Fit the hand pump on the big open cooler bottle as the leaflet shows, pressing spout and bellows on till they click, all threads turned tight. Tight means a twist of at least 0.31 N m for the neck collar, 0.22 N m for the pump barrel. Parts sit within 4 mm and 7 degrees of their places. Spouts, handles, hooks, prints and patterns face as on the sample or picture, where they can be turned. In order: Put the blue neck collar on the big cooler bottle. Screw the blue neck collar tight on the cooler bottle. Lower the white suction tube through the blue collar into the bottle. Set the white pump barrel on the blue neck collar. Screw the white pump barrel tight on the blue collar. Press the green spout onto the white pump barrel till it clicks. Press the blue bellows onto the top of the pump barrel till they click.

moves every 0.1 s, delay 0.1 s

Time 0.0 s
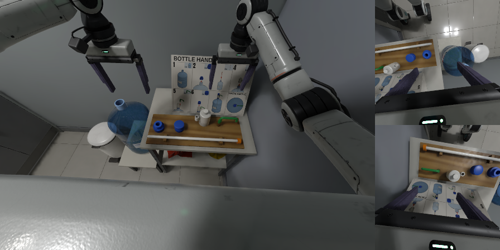C558 R539595361500600500400500505128e567556297 L440584345500600500400500505128e387526292 E503557

hold
B500500502
B500500507
B500500514
B500500522
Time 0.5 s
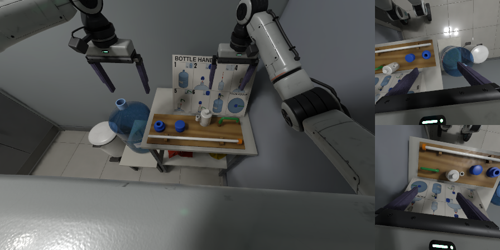C558 R539595361500600500400500505128e567556297 L440584345500600500400500505128e388526292 E503557

R499500500 L499500500 B500500529
B500500536
B500500543
R499500500 B500500549
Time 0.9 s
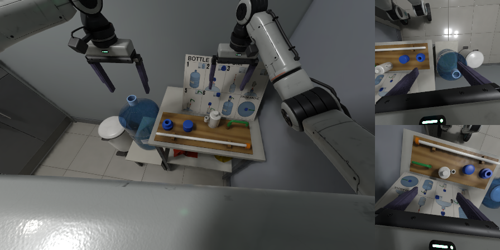C558 R539595361500600500400500505128e568556296 L440584345500600500400500505128e388526293 E503557

L499500499 B500500554
B500500559
B500500564
R499500500 B500500569
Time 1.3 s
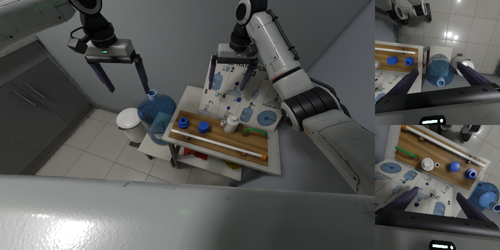C558 R538595361500600500400500505128e568556295 L439584344500600500400500505128e389526294 E503557

B500500572
B500500575
R500499500 B500500578
B500500581
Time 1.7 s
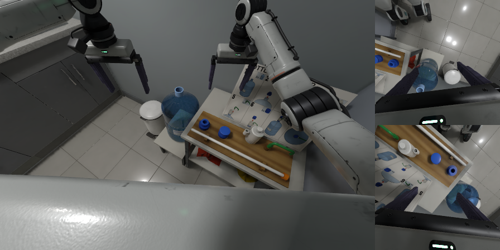C558 R538596361500600500400500505128e569556295 L440584344500600500400500505128e389526294 E503557

B500500582
B500500582
R500500500 B500500582
B500500581
